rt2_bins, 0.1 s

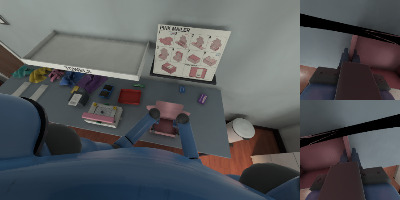R 381 -164 46, 8 -9 -99, -2 -100 9, 14. L 385 49 45, 7 8 -99, -2 -100 -8, 14. Base. Head 10 60. Camera 93 11 917, 49 9 -87, 17 -98 0

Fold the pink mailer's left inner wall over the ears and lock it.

0 128 128 128 128 128 128 233 128 128 126 128 128 128 244 128 128 128 128 128
